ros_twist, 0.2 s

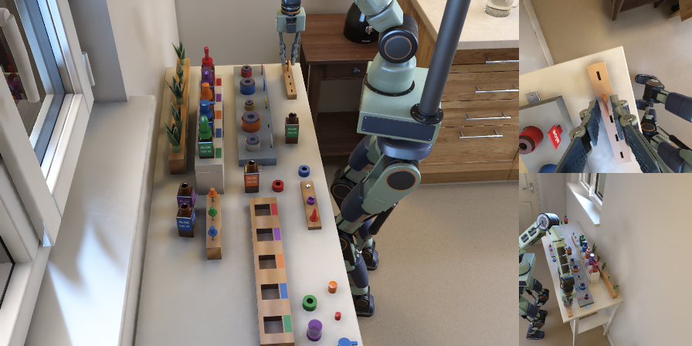R 378 -238 69, 0 0 -100, -96 -29 0, 20. Base. Camera 106 1361 1067, 16 -70 -69, -97 -23 0

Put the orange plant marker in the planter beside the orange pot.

twist: {linear: {x: 0.000, y: 0.001, z: -0.004}, angular: {x: 0.00, y: 0.00, z: 0.00}}
gripper: {position: 0.020}
cmd_vel: {linear: {x: 0.000, y: 0.000}, angular: {z: 0.00}}
